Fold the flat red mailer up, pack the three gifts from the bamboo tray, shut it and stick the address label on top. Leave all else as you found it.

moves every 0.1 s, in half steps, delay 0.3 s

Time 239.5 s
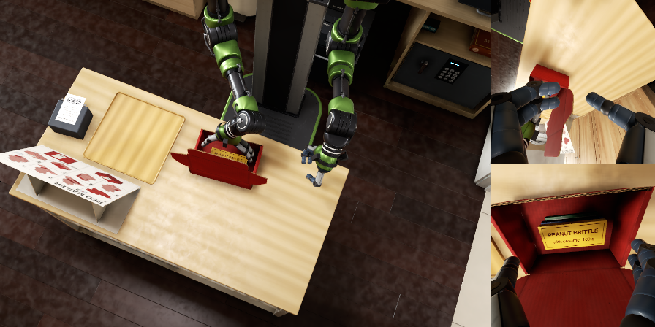C571 R486917403495599484596500472126t500412637i512587638m488587638e481859490 L553890377461592496510500401035t500526630i512475630m488475630e583860480

R422424545488438496500t500512507i500490507m500487507 L441498496
R411416546485430496500t500513504i500489505m500485504 L434498495
R401414536485428496500t500514502i500488503m500486502 L431498496
R398418520485428496500t500512501i500488502m500488501 L433500494
R393424501485428496500t500511500i500488501m500488500 L434500493503500500500
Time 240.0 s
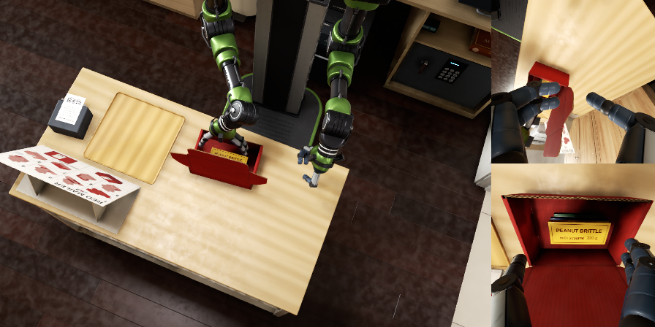C571 R481911406500598480599498489126t500422644i512580643m488578645e478860500 L548890377461592496510500401035t500526630i512475630m488475630e583860479

R391432481485428496500t500510499i500488500m500489500 L434500493
R390442464484428497500t500510500i500489500m500489500 L435498491
R390450449484428497500t500511500i500489500m500488500 L434500493
R389456440484428497500t500512500i500488500m500488500 L434498493
R394460437484430497500t500511500i500488500m500488500 L437500495
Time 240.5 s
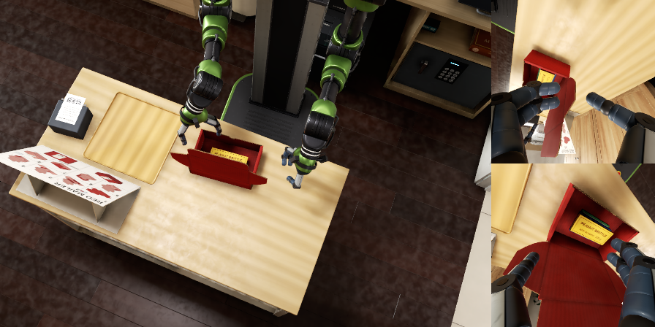C571 R462896410516596476592494538102t500440646i512562647m488558647e478860513 L535890375462592497510501401035t500526630i512475630m488475630e583860473

R421470454487448500500t500511500i500489500m500488500 L453498498
R455482473t500511500i500488500m500488500
Rt500512500i500488500m500488500
R497496500497496500500t500512500i500488500m500488500
Rt500505500i500488500m500495500
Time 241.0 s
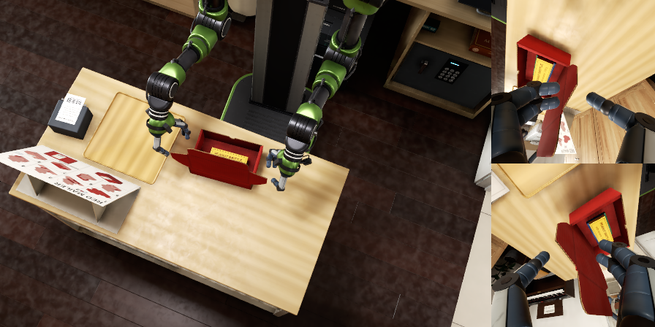C571 R442887398530593478565497576069t500457646i512545647m488541647e474860498 L523890374462592498510502401035t500526630i512475630m488475630e580860467

Rt500506500i500495500m500495500 L502498501
Ri500495500
Rt500506498i500498499m500496499
Rt500502500i500497500m500499500
R503508500t500505500i500495500m500495500 L496508502t500495500i500505500m500505500
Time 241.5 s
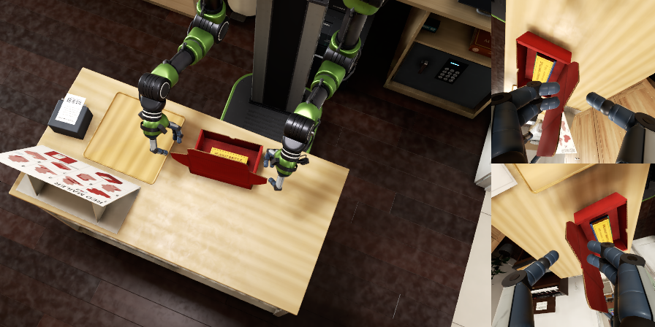C571 R440886397531592478561499579042t500469646i512529647m488528647e473860496 L521890374462592497510501401035t500526630i512475630m488475630e580860467

R508524496 L487526500
R512542492t500505500i500495500m500495500 L479542501t500495500
R516552490t500505500i500495500m500495500 L474552500t500495500i500505500m500505500
R519558487t500505500i500495500m500495500 L474556500t500495500i500505500m500505500
R520558488t500505500i500495500m500495500 L476558498t500495500i500505500m500505500
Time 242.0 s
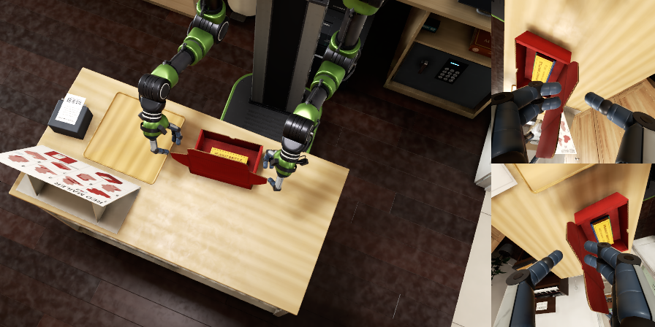C571 R440887397531592478561499579032t500476646i512525647m488524647e473860496 L521891374462592497510501401031t500524630i512476630m488477630e580860467

R518548491t500505500i500495500m500495500 L482548500t500495500i500505500m500505500
R514530496t500505500i500495500m500495500 L487532503t500495500i500505500m500505500
Rt500505500i500495500m500495500 Lt500495500i500505500m500505500
Rt500505500i500495500m500495500 Lt500495500i500505500m500505500
Rt500505500i500495500m500495500 Lt500495500i500505500m500505500
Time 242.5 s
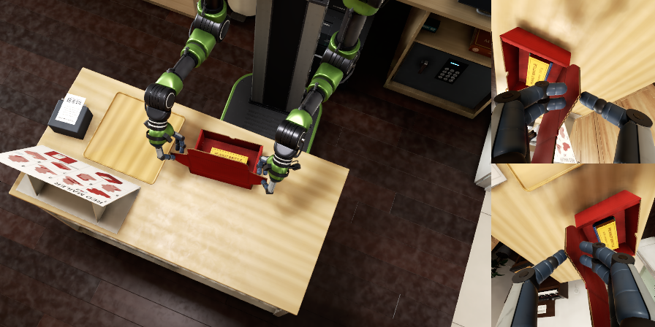C571 R443898394531592478561498579016t500484646i512517647m488516647e474860498 L516902373462592498510502401015t500516629i512484630m488484630e579860466

Rt500501500i500495500m500499500 L502500501t500501500i500505500m500499500
Ri500495500 Lt500501499i500505500
Ri500494499 Lt500499499i500502500m500501499
Rt500504499i500498499m500496499 Lt500495498i500501499m500504499
Rt500509497i500496498m500493498 Lt500492497i500502498m500506498
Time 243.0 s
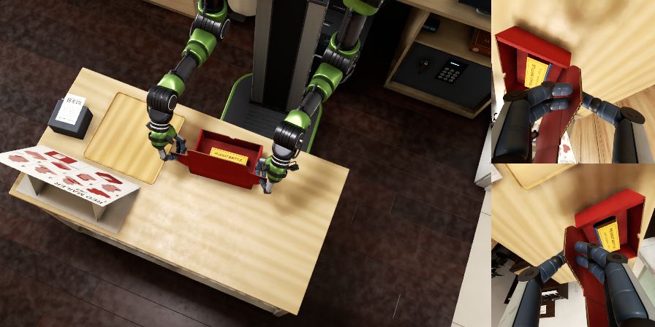C571 R444900394531592477561499579005t500489646i512510647m488511647e474860498 L515904373461592497510501401004t500511630i512491630m488488631e579860466

Rt500513495i500494497m500489496 Lt500491495i500504497m500508496
Rt500513494i500493497m500488495
Ri500493497m500487495 Lm500509496
R500500503500502500500 L503498503499498502500
R504500514494508501500i500492497 L504498514495492503500m500508496
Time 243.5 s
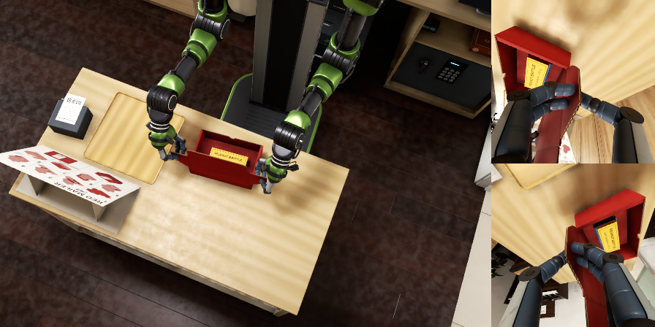C571 R444900394531592478561499579000t500491645i512505646m488511647e474860498 L515904373462592498510502401001t500509629i512494630m488488631e579860466

R510500529488516498500 L508500528492484506500
R516502544485526496500 L507502542491474511500
R520504548486536491500 L506502549493464515500
R523506545487542487500 L503504547496460517500
R524506537490544484500 L498504540499456520500
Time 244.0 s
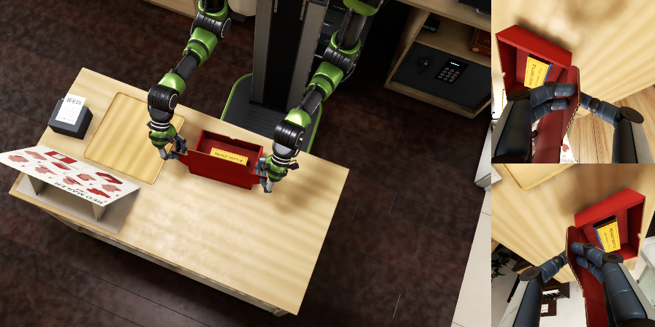C571 R444900395531592475563500577000t500492645i512505645m488510647e475860501 L515904374460592495513500401000t500509629i512494630m488489631e581860468

R525508533491544480500 L495504535501456521500
R526508529491544480500 L491506534502454523500
R527510524491546477500 L489506532503454525500
R528510523489546476500 L488506531503452525500
R529510521489548476500 L486506527504452527500
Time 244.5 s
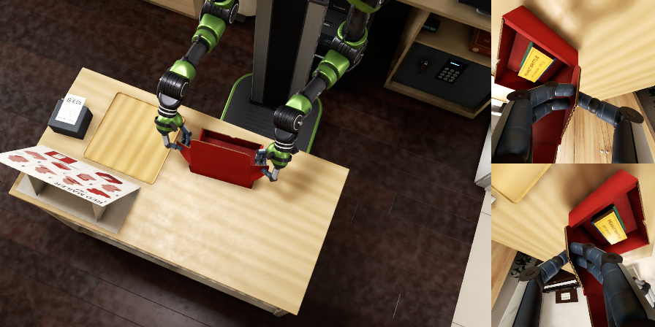C571 R448901403529587460581500558000t500491645i512504645m488509647e481860514 L516905382454587482538501407000t500508628i512494629m488490631e588860477

R530512520489548476500 L484506526504452527500
R530512517486548476500 L483506525500452528500t500495498i500504498
R530514514483548476500i500492496m500491496 L481508523500452528500
R531514512482548475500 L479508522497450529500
R531516512481548476500 L478510524496452530500
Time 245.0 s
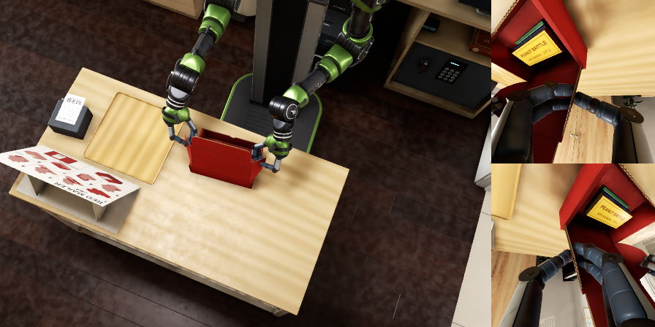C571 R452902407527579445595489531000t500491645i512505646m488508647e484858524 L514906388448579468564511424000t500508627i512494629m488491630e593859480

R537524518471548479500 L477518528485452534500
R539532522459544484500i500489495 L478526534474456535500
R533540527451532494500 L485532534462468531500
R524544527449518502500 L493536531457482524500
R518546528450506508500t500510496i500488494 L500536528454494519500
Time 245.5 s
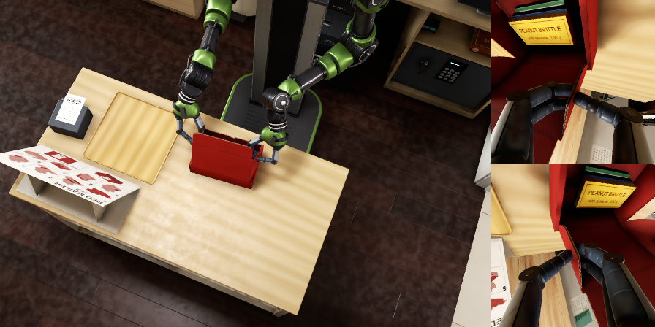C571 R457904409519569431597478504000t500492644i512506646m488508647e483855533 L511907391447569451580523445000t500508628i512494629m488491630e596859479

R516548528453500511500 L503538525453500516500
R513552526451496512500 L504542524450502516500
R511556524450496514500 L505544522449502515500
R513546519458496510500 L503536518459502513500t500495498i500506496
R512530510472496506500 L500522513472502508500
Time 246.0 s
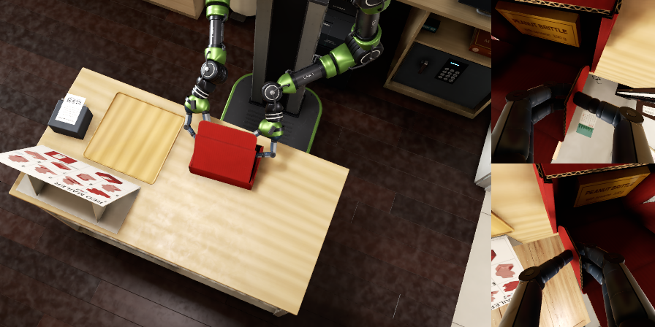C571 R461911414505541409597476495000t500492644i512507646m488508647e478851544 L510913397447542426585524453000t500508628i512493630m488492630e600858476

hold
hold
hold
hold
Rt500509497m500493496
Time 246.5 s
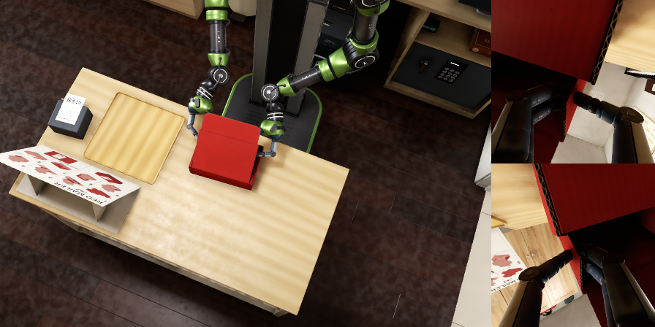C571 R462918418504519402598481501000t500492644i512507646m488508647e476853541 L510919400444519419583518447000t500508628i512493630m488492630e597859473

Rt500504499i500495498m500497499
Rt500499500i500501500m500501500
Rt500498500i500502500m500502500
Rt500497500i500503500m500503500
Rt500497500i500504500m500504500
Rt500490500i500510500m500510500
Rt500480500i500518500m500517500 Lt500495499i500507495
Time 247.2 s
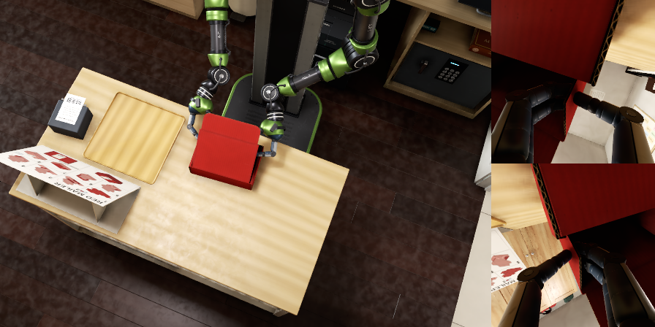C571 R463918418505518402598482501002t500490645i512508646m488509647e476853541 L510919400444517419582518446000t500508628i512493630m488492630e597859473

Rt500470499i500522500m500522500
Rt500466498i500526501m500525501 L500500500
Rt500472499i500529500m500529500
Rt500477501i500530500m500530500
Rt500486501i500523499m500523499
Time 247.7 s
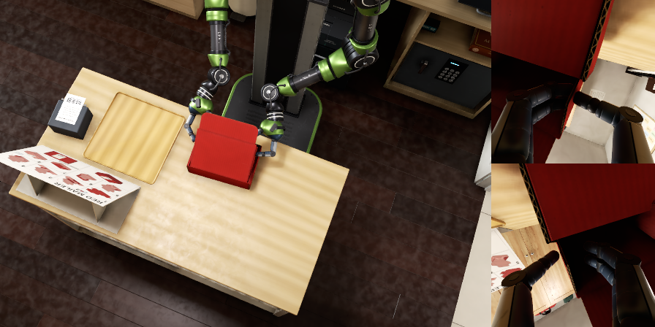C571 R463919418505518402598482502037t500470645i512524647m488524647e476853541 L510919400443517419582518446000t500508628i512494629m488491630e597859473

hold
hold
hold
hold
hold
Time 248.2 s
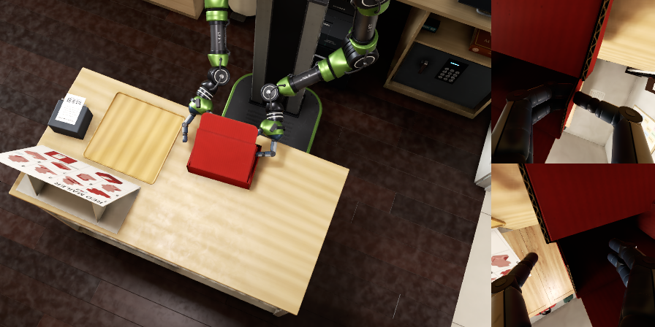C571 R463919418505518402598482502109t500436645i512562647m488562647e476853541 L510919400444518419582518446000t500508629i512494629m488490630e597859473

hold
R499496520
R499492546
R497488570
R497482580
R488470581510506513500
R479452573524512530500
R472436563539520544500
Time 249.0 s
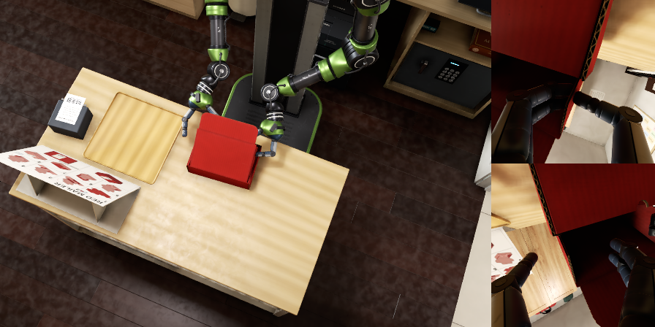C571 R463918423505518402598482502109t500436645i512563646m488563647e476851545 L510919400444518419582518446000t500508629i512494629m488490630e597859473

R471426554546524551500
R482420542555518547500 Lt500496498i500506496m500507495
R494414529562508538500
R511410512568494524500
R525410497571486514500
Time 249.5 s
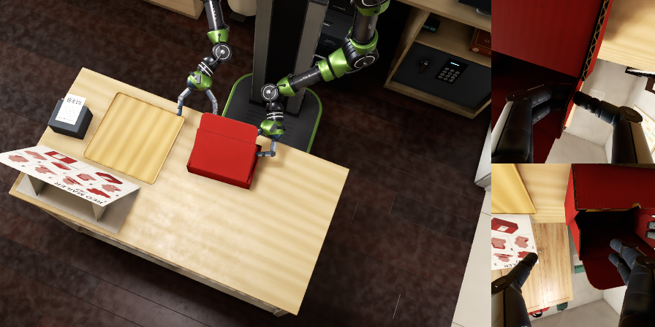C571 R459909436492533406600501492110t500436645i512563646m488563647e464843557 L510919400444518419582518446000t500508629i512494629m488490630e597859473

R535414482573480508500
R542418470575478507500
R548426460576476505500
R554436453574474504500
R561448444570466503500
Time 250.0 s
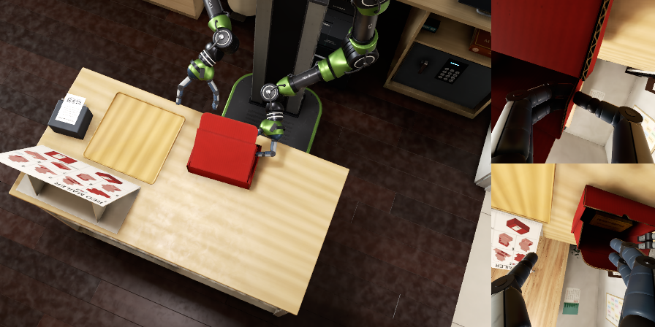C571 R461892439486571432598521502110t500436645i512563646m488563647e457840558 L510919400444518419582518446000t500508628i512494629m488491630e597859473

R567460433561454501500
R572474424552444499500
R573490417547438497500
R572502414542436496500
R572510412542436496500
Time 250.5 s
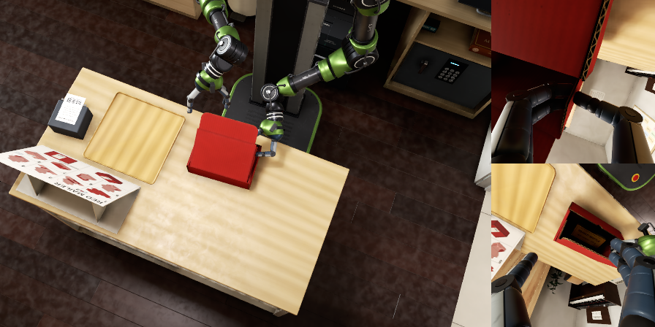C571 R472881429494595469593516532110t500436645i512563646m488563647e467855535 L510919400444518419583518446000t500508628i512494629m488491630e597859473

R572514412541436494500
R572518412541436494500
R569534415536444493500
R567554421531454494500
R552554439521468496500
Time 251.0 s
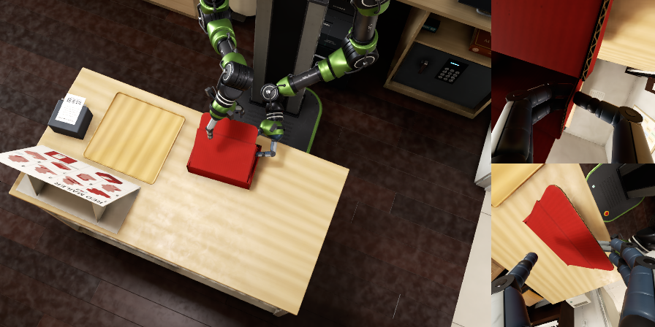C571 R486883413504600498571498570110t500436645i512563646m488563647e476860506 L510919400444518419583518446000t500508628i512494629m488491630e597859473

hold
R514516486
hold
hold
hold
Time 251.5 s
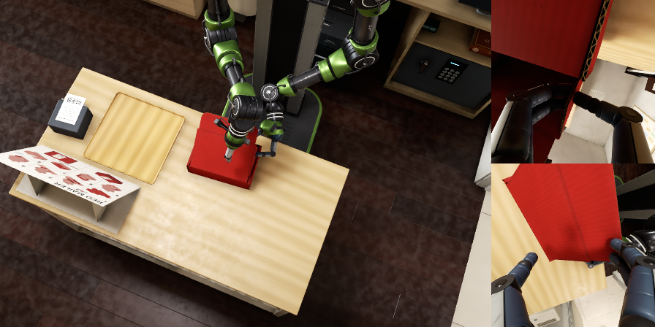C571 R496891401505598517551483584110t500436645i512563646m488563647e481858486 L510919400444518419583518446000t500508628i512494629m488490630e597859473

hold
R495504506 Lt500497500m500506496
R491508511500502500500 Lt500499500i500503499m500503498
R490508512 Lt500501500i500499500m500499500
L503498505t500502500i500498500m500498500
L515494523t500503500i500497500m500497500
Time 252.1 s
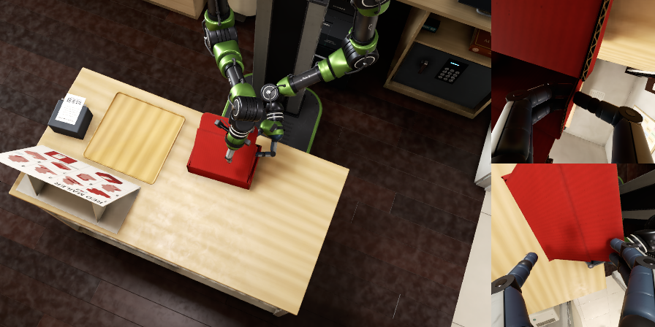C571 R497891401505598517551483585110t500436645i512563646m488563647e482858486 L510919400444518419583518446000t500508629i512494629m488490630e597859473

L529490544t500504500i500496500m500497500
L543486561t500510500i500489500m500491499
L548484565504500498500t500510501i500488500m500489499
L551482545523496488500t500508501i500489500m500490499
L549482516545492477500i500496500m500497500
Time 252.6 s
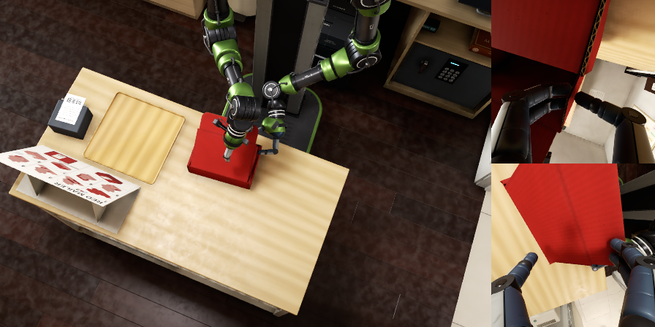C571 R495892402505598517551483584110t500436645i512563646m488563647e481859487 L513918404444518419583518446007t500512629i512489630m488486631e599858473

L546480494562488468500t500502500m500502500
Ri500501500 L542480483570486464500
L539480478574486463500i500501500
L537484471574488463500
L531488456577494472500
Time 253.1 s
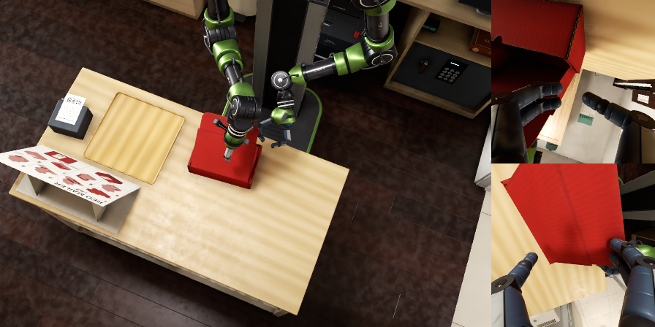C571 R496892402505598517551483584109t500436645i512562646m488563647e481859487 L523916409451542424587519455026t500521629i512478630m488478630e611855473

Ri500501500 L525492438577500485500
L512498419577508504500
L497502405576514518500
L482508398574516529500
L471512396575518535500
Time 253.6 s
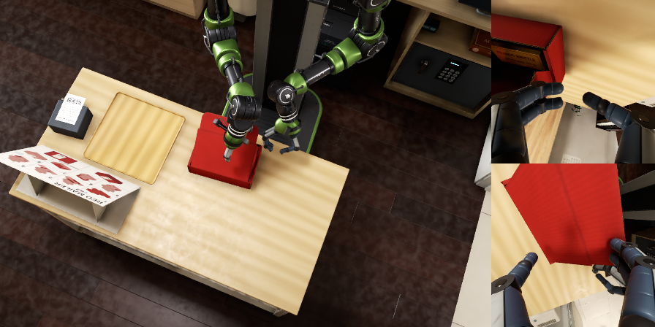C571 R496892402505598517551483584110t500436645i512563647m488563647e481859487 L529915401467582454593521470025t500521629i512479630m488480630e603857483

Ri500501500 L460518400573518537500
L451522406567520542500
Ri500501500 L437532415547520554500
R502502507 L423542427525518567500
R508522522 L411552445509514577500
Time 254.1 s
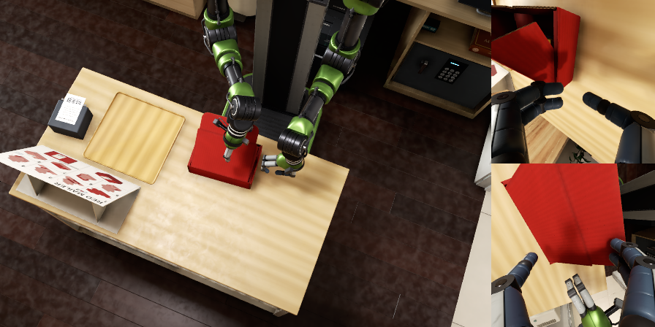C571 R495892402505598517551483584110t500436645i512563647m488563647e481859487 L525918385450586498584549478025t500521629i512479630m488480630e580860466

R513546541 L398558463500510580500
R517568552 L382560486497506567500
R516582557 L374556506496502549500
R514588550 L402540518496498527500
R512592546494500501500 L444524524
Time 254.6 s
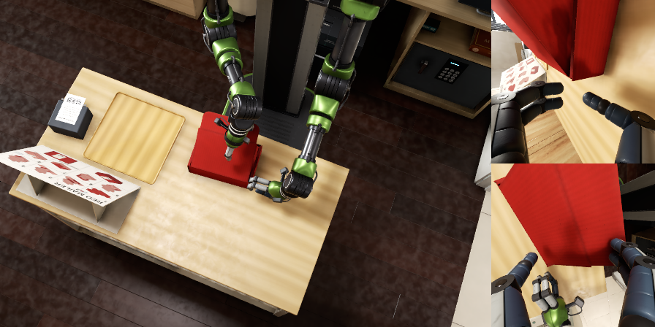C571 R497896405505598517551483584110t500436645i512563647m488563647e481859490 L507927371418551524548586481025t500521629i512479630m488480630e571855440

R511600543472500508500 L480510525497498503500
R511602543452500515500 L498504522
R509578533453500513500
L501500508
R502518507485498503500i500499500
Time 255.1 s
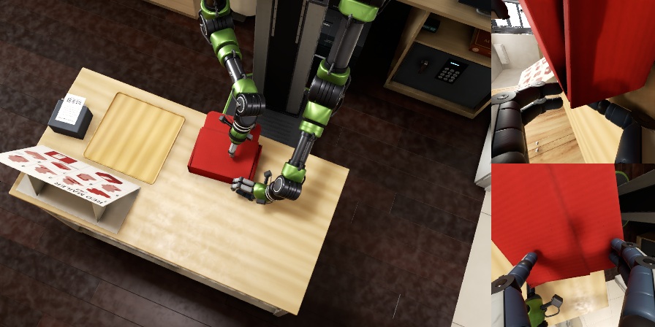C571 R499914413503599511552489585110t500436645i512564647m488563647e478860501 L493933374410537524533592480025t500521629i512479630m488480630e566852432

hold
hold
hold
hold
hold
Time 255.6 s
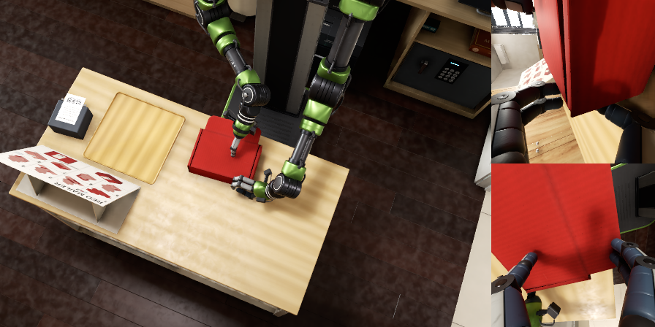C571 R500922416498600494552506585110t500436645i512564647m488563647e473860512 L493933375410537524533592480025t500521629i512479630m488480630e566852434

L499498504
L499498504
hold
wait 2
R502502504490500502500m500499500 Lt500495500i500504500m500504500
R502508507482500506500
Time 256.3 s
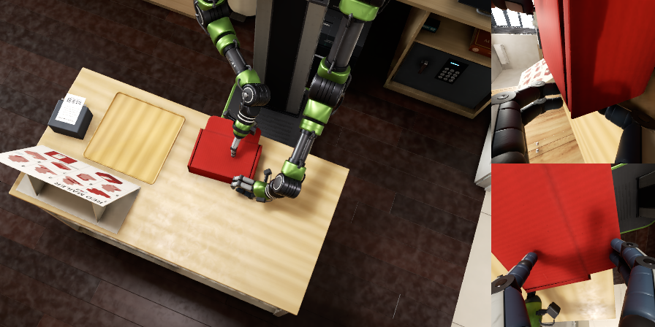C571 R500922416498600494551506586110t500436645i512563647m488563647e473860512 L492933375410537524533592480025t500521629i512479630m488480630e566852434

R502512507475500508500 Lt500495500i500504500m500504500
R502516510472500508500 Lt500495500i500505500m500504500
R503524513466500511500 Lt500495500m500504500
R505530517459500513500 Lt500495500i500505500m500504500
R505534519453500516500 Lt500495500i500505500m500504500
R507534523452500515500 Lt500495500i500505500m500504500
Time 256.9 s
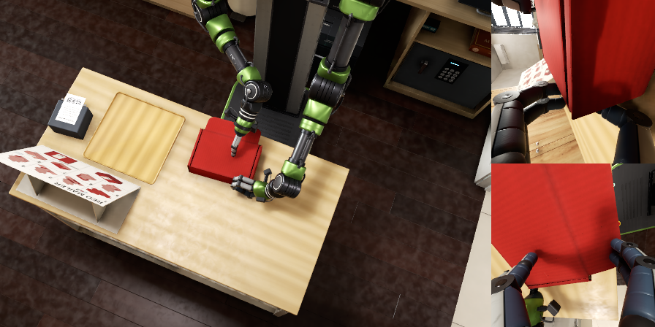C571 R500923416495599484551516584110t500436645i512563647m488563646e470859515 L492933375410537524533592480015t500516629i512483630m488484630e566852434

R505532522455500515500 Lt500495500i500505500m500504500
R505528519459500513500 Lt500495500i500505500m500504500
R502514507478500508500m500497501 Lt500497500i500505500m500504500
R499498494499500502500m500498501 Li500504500m500504500
R497488487517500495500 Li500500501m500500501
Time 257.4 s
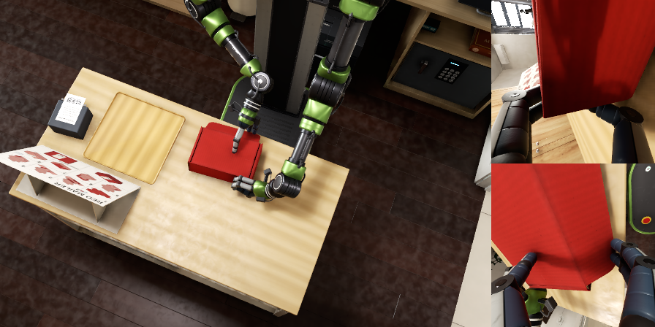C571 R501928419487590458549543576111t500436645i512563647m488564646e464858519 L492933375410537524533592480001t500508629i512490630m488490630e566852434

R495480483523500493500m500501500 Lt500496498i500502499m500502499
R495472481519500492500 Lt500491494i500506496m500506497
R495464478 Lt500487490i500510493m500510494
R492456472508500496500t500501501 Lt500490492i500509494m500508495
R491452467511500496500m500496501 L502500504t500496497i500505497m500503498
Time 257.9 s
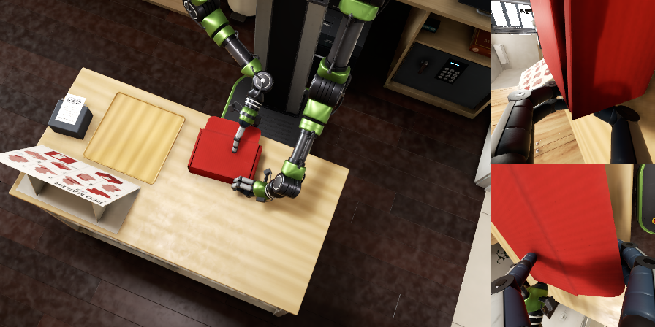C571 R501929419485588455548546575111t500435645i512563647m488563647e464858518 L492933375410537524533592480000t500505629i512494631m488493630e566852434

R489452460517500495500 Lt500500501i500502500m500501500
R489460457518500494500t500501500m500493502 Lt500503502i500499501m500498501
R489472466515500494500m500491503 Lm500498501
Rm500490503 Lt500502500
Rm500489504
